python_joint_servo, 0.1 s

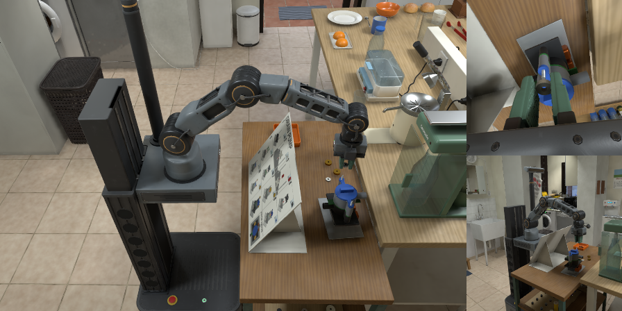R joints 9 42 68 0 69 -91, 619 -86 1087, 1 1 -100, 99 -14 1, 18. Torso joints 585. Base. Camera 301 -969 1964, -4 72 -69, 100 2 -4
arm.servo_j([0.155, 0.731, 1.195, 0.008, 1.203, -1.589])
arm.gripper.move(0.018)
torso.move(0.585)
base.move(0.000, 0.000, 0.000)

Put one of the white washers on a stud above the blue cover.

arm.servo_j([0.175, 0.723, 1.220, -0.004, 1.187, -1.770])
arm.gripper.move(0.000)
base.move(0.000, 0.000, 0.001)
